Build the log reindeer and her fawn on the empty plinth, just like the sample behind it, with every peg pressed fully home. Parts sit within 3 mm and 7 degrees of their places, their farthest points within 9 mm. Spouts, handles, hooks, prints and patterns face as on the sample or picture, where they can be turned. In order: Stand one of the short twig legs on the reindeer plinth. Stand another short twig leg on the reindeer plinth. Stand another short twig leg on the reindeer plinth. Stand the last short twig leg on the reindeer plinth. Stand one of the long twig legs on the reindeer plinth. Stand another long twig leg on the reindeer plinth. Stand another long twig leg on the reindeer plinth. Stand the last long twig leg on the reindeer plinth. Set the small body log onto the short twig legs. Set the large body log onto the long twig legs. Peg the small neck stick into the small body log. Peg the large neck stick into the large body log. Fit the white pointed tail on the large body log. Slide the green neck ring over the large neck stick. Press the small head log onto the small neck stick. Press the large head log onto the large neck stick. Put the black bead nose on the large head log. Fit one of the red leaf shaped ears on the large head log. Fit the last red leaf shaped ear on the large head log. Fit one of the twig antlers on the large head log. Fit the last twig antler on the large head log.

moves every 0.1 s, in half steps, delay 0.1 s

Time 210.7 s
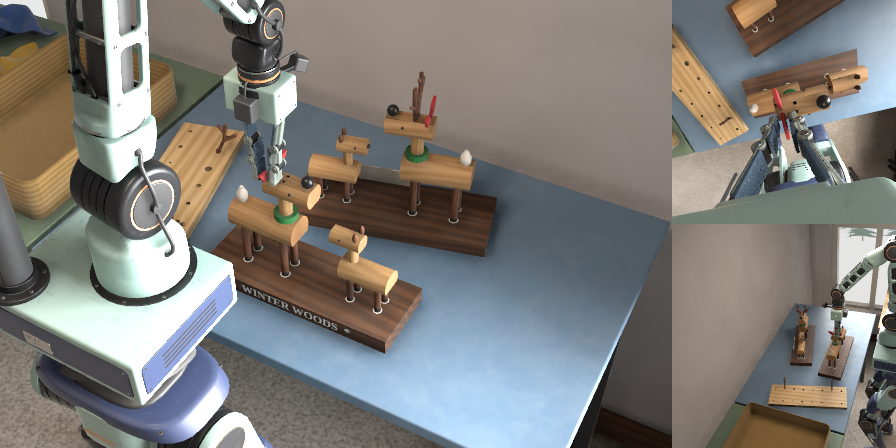C543 R464734536499600501587501450023e433601484

hold
R500478500500506500500
R497454501500514500500
R485440505500524500500
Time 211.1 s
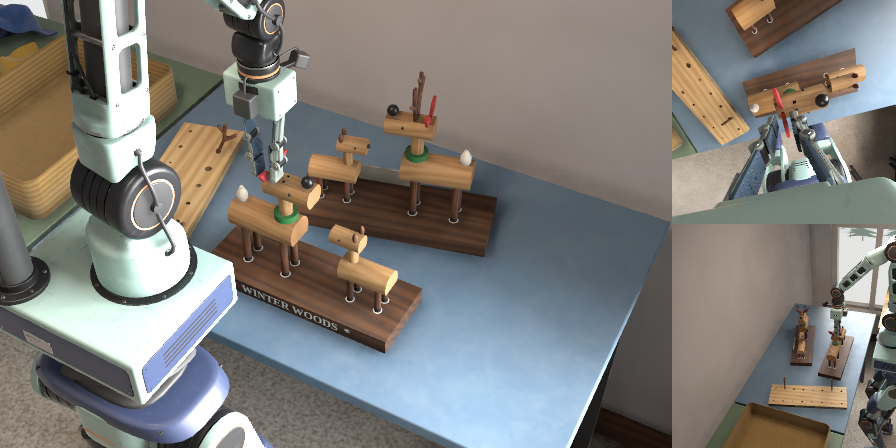C543 R464730536499600501585502448023e432600483

R476440511500528500500
R482462510499518502500
hold
hold
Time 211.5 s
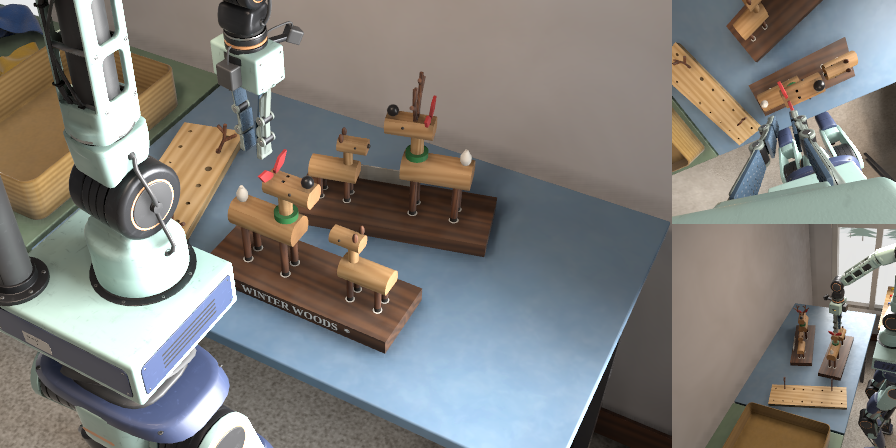C543 R461720538499600501576502435023e425600476

R503502499500500500500e509500497
Re510500495
R487498506500506500500
R459494519500520500500
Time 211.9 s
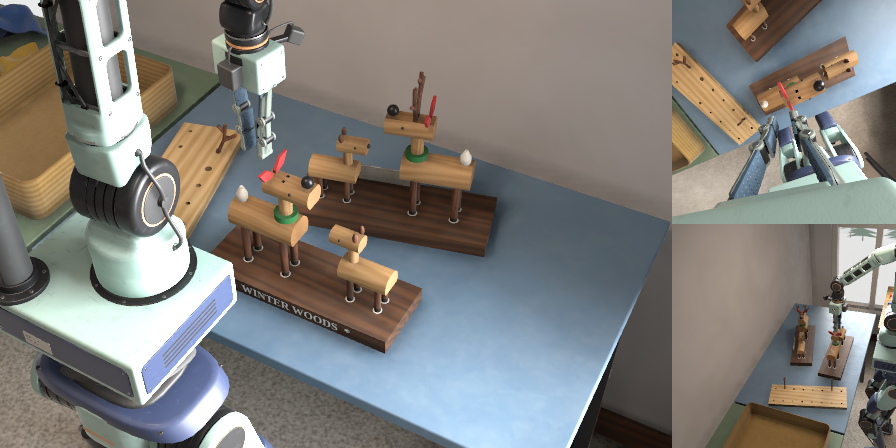C543 R461720538498600501576502435023e427600475

R434498529500530500500
R427512532499534502500
R430528531501536503500
R435540532501536503500
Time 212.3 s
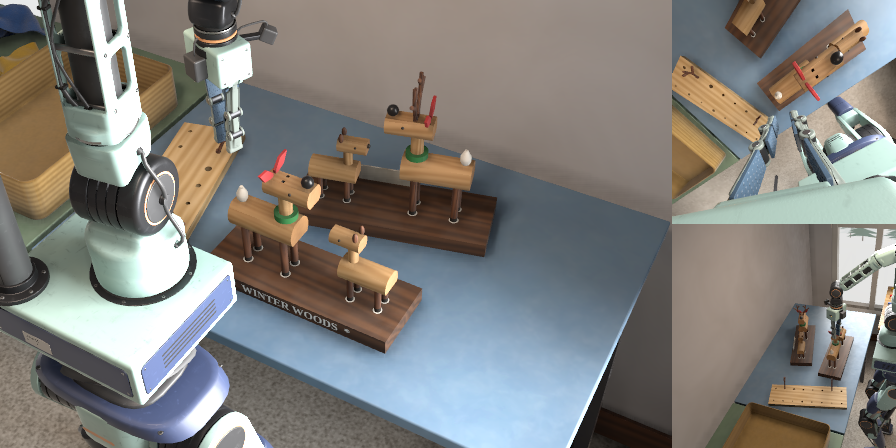C543 R447722543498600500560501420023e426600476

R436544530501536503500
R439548528501534503500
R442552524501534503500
R444556524501536503500
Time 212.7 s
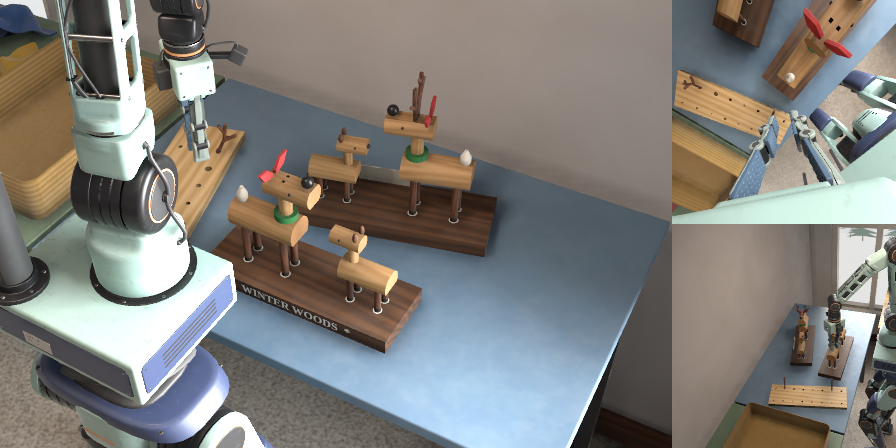C543 R434732549497600500536501407023e428600485

R447560523501536503500
R448562521502536504500e493518569
R453562522502534504500
R457566520501534503500
